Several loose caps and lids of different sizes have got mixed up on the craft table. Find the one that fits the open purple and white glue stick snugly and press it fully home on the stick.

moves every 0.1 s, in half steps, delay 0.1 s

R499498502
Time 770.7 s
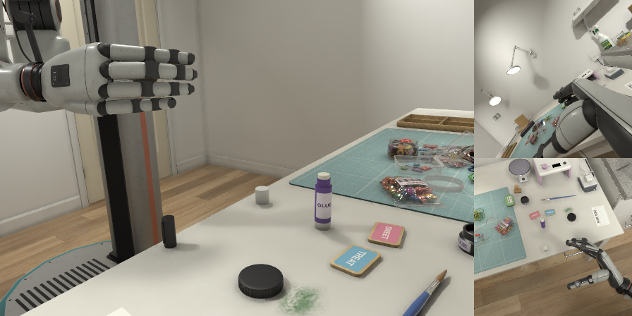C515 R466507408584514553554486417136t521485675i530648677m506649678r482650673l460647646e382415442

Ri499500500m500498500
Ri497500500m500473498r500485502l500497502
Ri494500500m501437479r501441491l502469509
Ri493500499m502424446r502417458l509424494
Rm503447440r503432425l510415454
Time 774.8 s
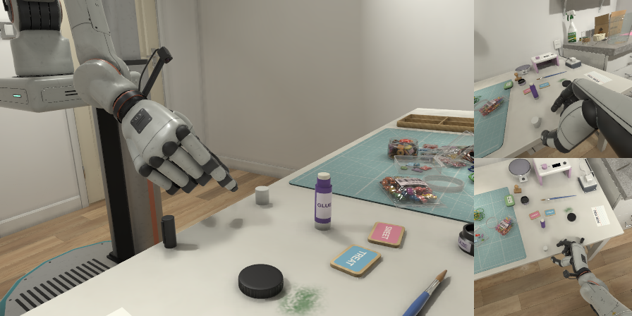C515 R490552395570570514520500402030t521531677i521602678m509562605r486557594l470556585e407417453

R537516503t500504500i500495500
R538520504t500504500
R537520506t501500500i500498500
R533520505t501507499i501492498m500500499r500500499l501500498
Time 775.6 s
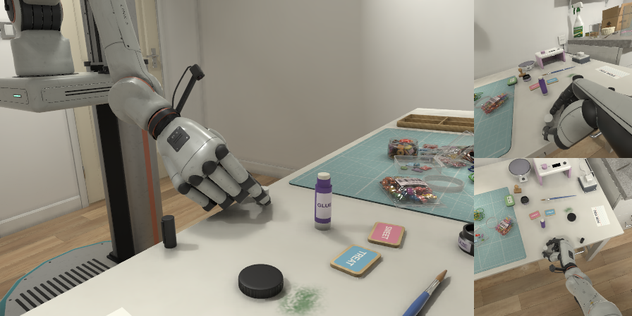C515 R504561397570570514520500402016t522540676i522592677m509562605r485557593l470556584e416427454

Ri499500501m500500502
R499500502t499500500i500499500m500500502r500500502l501500502
R499500502t501513497i502486496m500500496r500501496l501501497
Rt502522494i503478493r500500496
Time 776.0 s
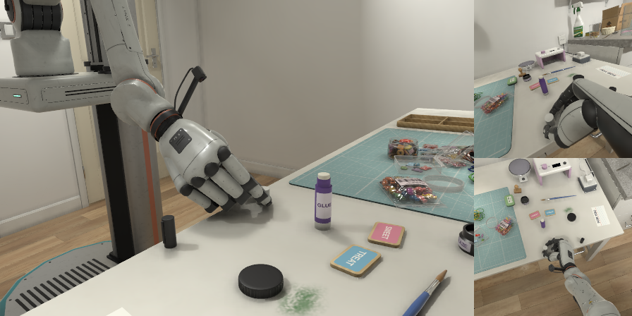C515 R505561397570570514520500402010t521544676i522588677m509561605r486557594l470556585e417428454

Rt501501500i499500500m500500501r500500501l500500501
Rt501509498i501492498m500501500r500500499l500499500
Rt502518494i503483494m500500496r500501496l500500496
Rt502521494i504479493r500500496l501501496
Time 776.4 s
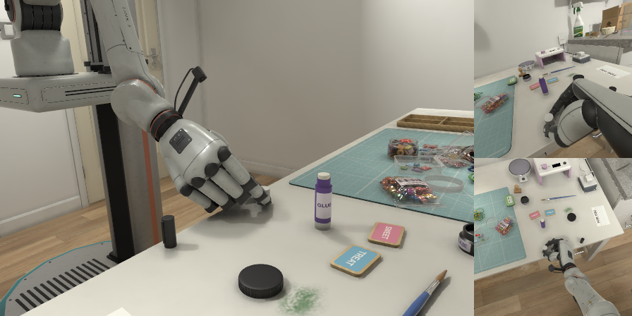C515 R505561397570570514520500402008t522545676i522587677m509562602r486557591l469556583e417428454

Rt502521494i504479493m500500496r500500496l501501496
R497496501m500500496r500501496l501501497
R497488501t501521493m500500496r500501496l501501497
R500476500500498500500m500500496r500501496l500501497
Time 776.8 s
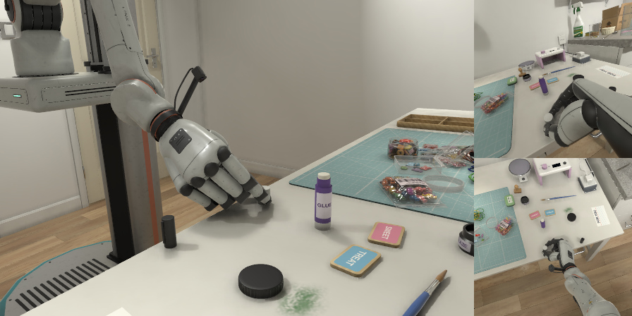C515 R505561397570570514520500402006t522546676i523586677m509562596r486558585l470557577e417428454

R500460500500496500500t502521493m500500496r500501496l500501497
R498444499500494500500
R501426496500490500500m500501497r499502498l500501498
R507414490500488500500
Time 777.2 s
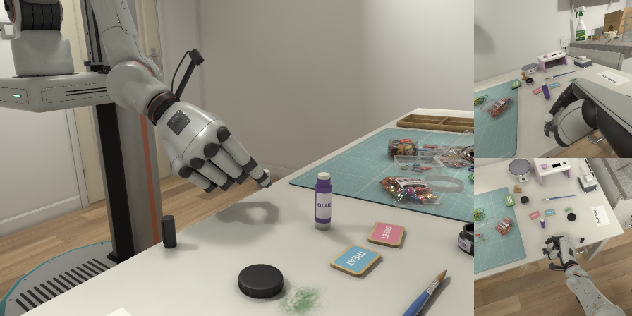C515 R505551396569570516523500403006t521547676i523586677m509562591r486559581l469559574e414422456

R516416479500488500500m500502498r499502498
R528424466500488500500
R540446450502488501500
R549468437500490500500
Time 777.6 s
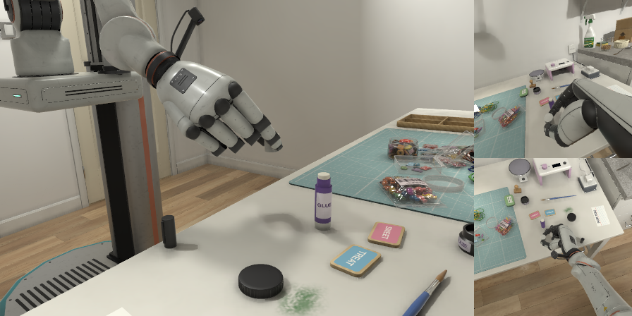C515 R510535391567571522531500405007t521547676i523586677m509564589r485561579l469559572e409414458

R553494432500490500500
R552508433500490500500
R545516443498492499500
R533516457498496499500
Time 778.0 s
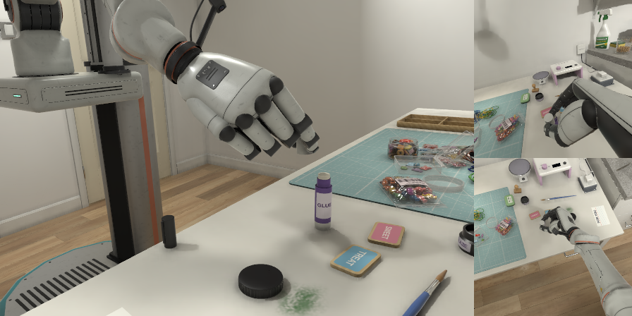C515 R521534376565571528539501408007t521547676i523586677m509564589r485561579l469559572e411425451

R521514473499498497500
R511510483t504521493
R506506492498500499500
hold
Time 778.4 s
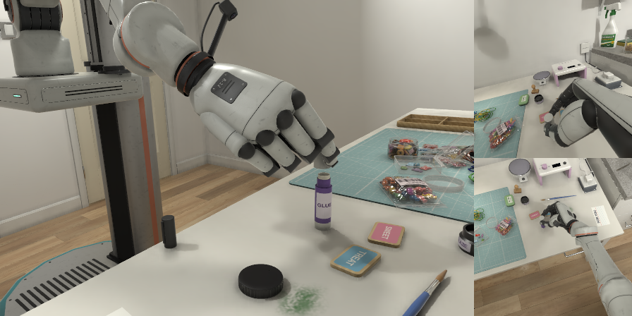C515 R525537371564571530541500409007t521547676i523586677m509564589r485561579l469559572e413436447

hold
R499500502
hold
hold
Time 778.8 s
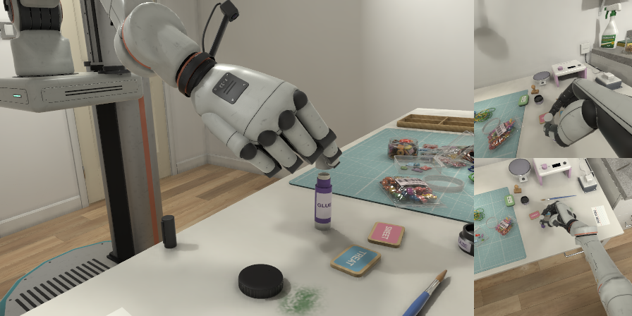C515 R526538370564571529541500409007t522547676i523586677m509564589r485561579l469559572e414436447

hold
R497502501
R497506498
R498510499
R497510501
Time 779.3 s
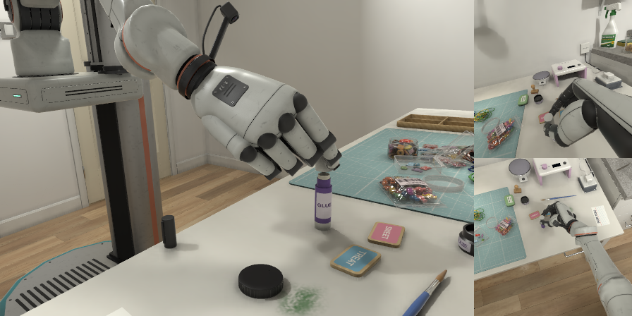C515 R526539370564571529541500409007t522547676i523586677m509564589r485561579l469559572e414437446

R498512503
R499514502
R499514502
R497512501
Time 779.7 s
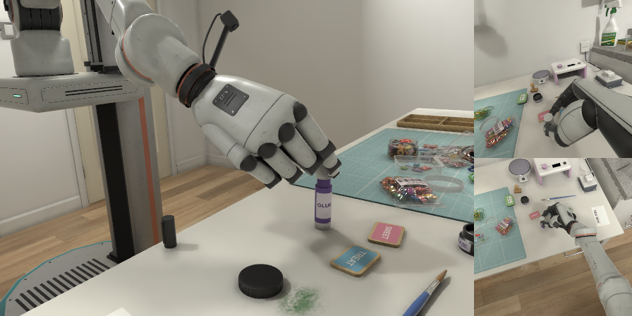C515 R526542370564571529541500409007t522547676i523586677m509564589r485561579l469559572e414439446

R497506501
hold
hold
R499498502502500501500
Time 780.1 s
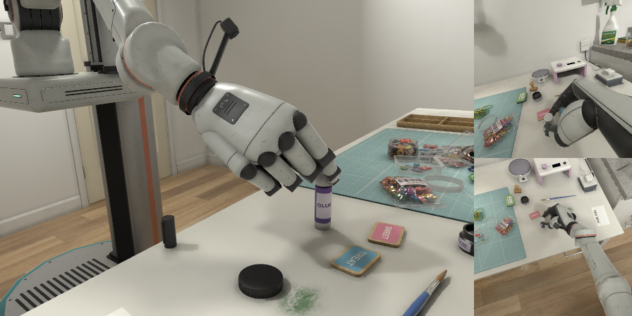C515 R525544370564571529541500409007t522547676i523586677m509564589r485561579l469559572e414441445

hold
hold
R498504503
R495510504
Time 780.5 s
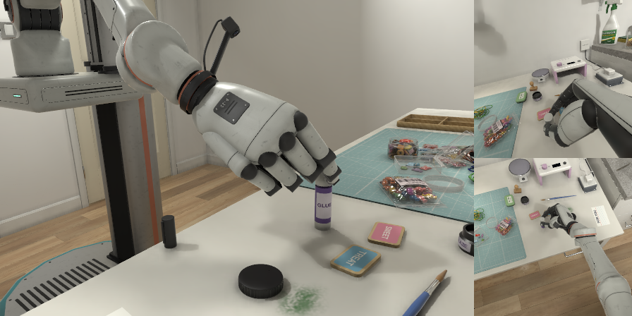C515 R526544370564571530541501409007t522547676i523586677m509564589r485561579l469559572e415441445

R495514504
R495520504
R496520507500500500500
R496518507
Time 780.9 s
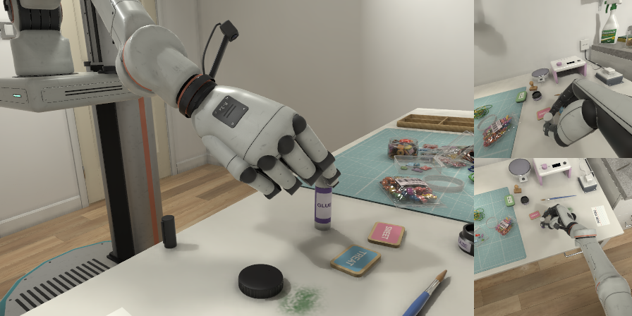C515 R525545370564570530541500409007t524547676i524586677m509564589r485561579l469559572e415442445

R496518507
hold
hold
hold
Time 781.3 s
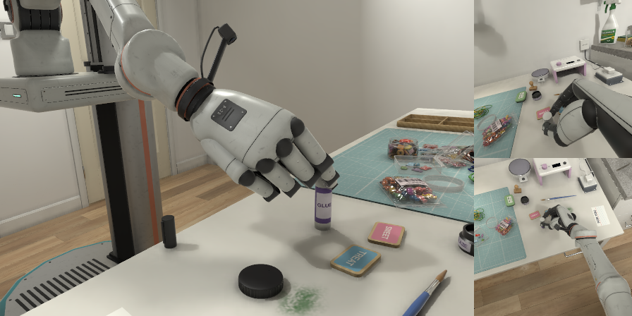C515 R525545370565570529541500409007t526547675i524586677m509564589r485561579l469559572e415442445

R499506504t498520494
R502496504
R502486504
R501478503
R499478502
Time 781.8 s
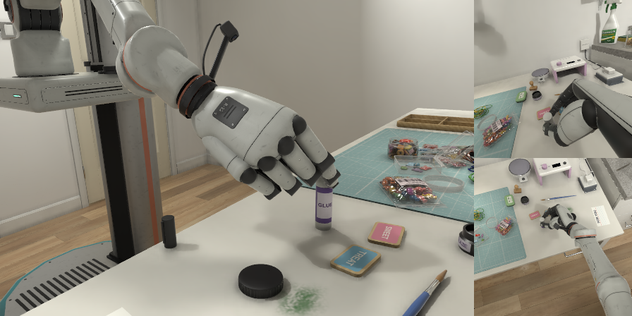C515 R525545370564571530541501409007t524547676i523586677m509564589r485561579l469559572e415441445

hold
R499494502
hold
R497496501
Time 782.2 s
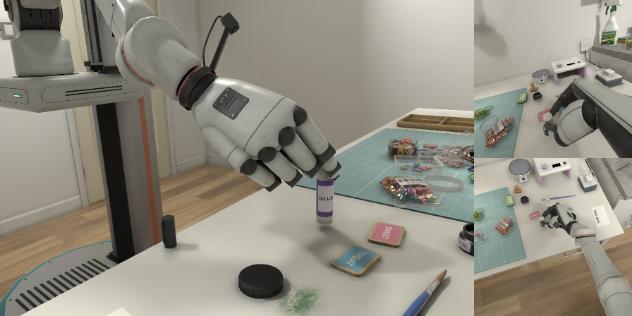C515 R526542370564571530541501409007t523547676i523586677m509564589r485561579l469559572e414440446

hold
R497500501
R499508502
R499514502
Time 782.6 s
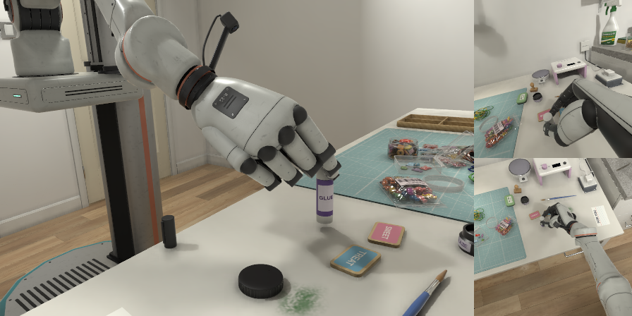C515 R526542370564571530541501409007t523547676i523586677m509564589r485561579l469559572e414440446

R499514502
R499510502
hold
R496502502
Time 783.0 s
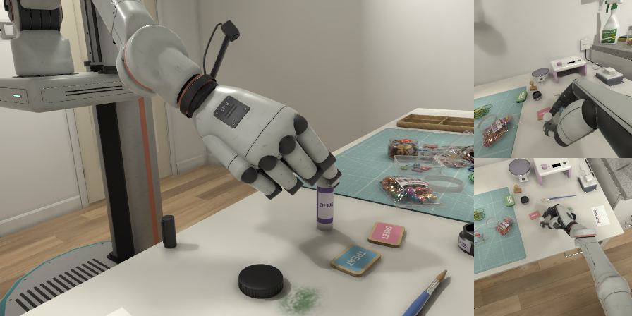C515 R526545370564571530541501409007t523547676i523586677m509564589r485561579l469559572e415442445

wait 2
Rt500515495i502484494
Rt500505499i501494499
Rt500499500i500501500
Rt500499500i500501500
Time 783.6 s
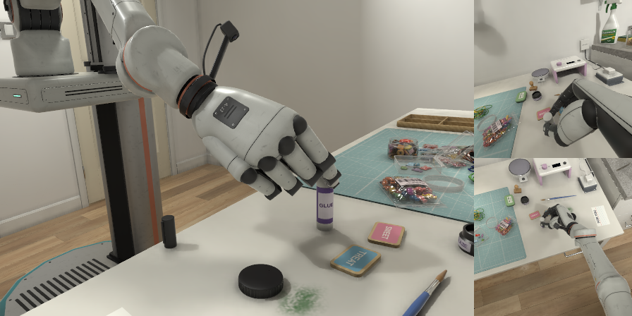C515 R526545370564570530541501409008t523547676i523586677m509564589r485561579l469559572e415442445

R498502503t500498500i500501500
Rt500498500i500502500
Rt500497500i500503500
hold
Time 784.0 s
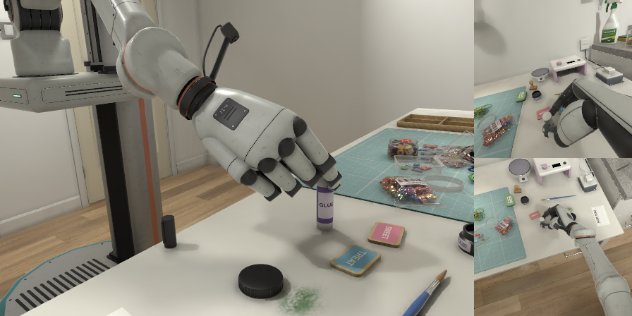C515 R525545370564571530541501409011t523544676i523589678m509564589r485561579l469559572e415442445

Rt499497500i499502500m500498506r500498505l501498503
Ri499502500m500497510l501496505
Rt499496500i499504500m500497511r501496506l500498507
R493490500t499491500i499509500m500497506r501499507l500499504
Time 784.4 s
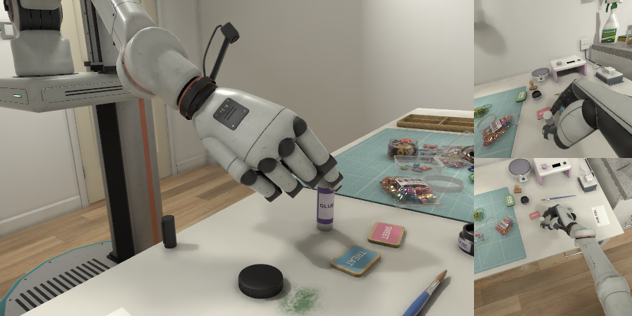C515 R526545370564571530541501409015t523541676i523592678m510562595r486559583l469557575e415442445

R486478496t499486500i499513500m499500503r500499506l501500503
R478464490m499501503r499501505l501500502
R471452490m499502504r499500503l501500502
R466438487i500502500r500500503l500500502
